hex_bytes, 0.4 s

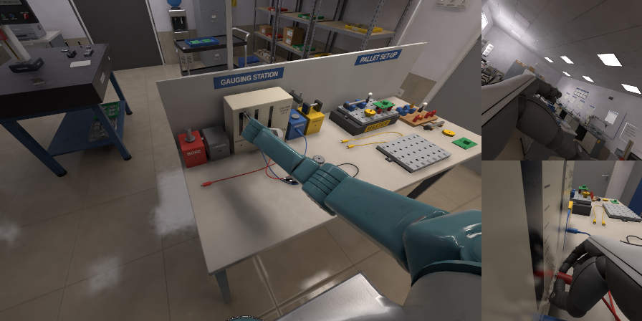R 119 502 626, -13 82 56, 97 0 22, 4, tips 16 33 106, 18 59 110, 6 45 62. L -417 -90 -162, -49 4 87, 82 37 44, 96, tips 15 12 123, 21 -106 124, 4 -106 125. Base. Head -22 45. Camera 543, 0 71 71, 100 0 0

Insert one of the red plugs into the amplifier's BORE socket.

74A8087B488E89973CDF580B7D97FF7F28687E98007F6854800800800800800800000800800800800800800800800800800800800800800
